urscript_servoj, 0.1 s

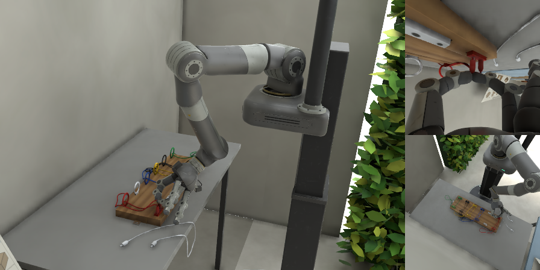R joints -49 80 -13 131 142 101 71, 414 262 71, 56 56 -62, -71 71 0, 0, tips 0 -12 159, 30 115 165, 0 8 161, -30 116 164. Torso joints 976. Base. Camera -93 1482 851, 26 -89 -37, -95 -30 6
servoj([-0.8585, 1.4039, -0.2287, 2.2950, 2.4786, 1.7689, 1.2343])
rq_move(255)
set_thumb([0.000, -0.012, 0.159])
set_index([0.030, 0.115, 0.165])
set_middle([0.000, 0.008, 0.161])
set_ring([-0.030, 0.116, 0.164])
set_torso([0.976])
set_base([0.000, 0.000, 0.0000])

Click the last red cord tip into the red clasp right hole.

servoj([-0.8584, 1.4140, -0.2276, 2.2902, 2.4774, 1.7709, 1.2319])
set_thumb([0.000, -0.007, 0.156])
set_index([0.030, 0.117, 0.163])
set_middle([0.000, 0.000, 0.157])
set_ring([-0.030, 0.117, 0.163])
set_base([0.000, 0.000, 0.0001])
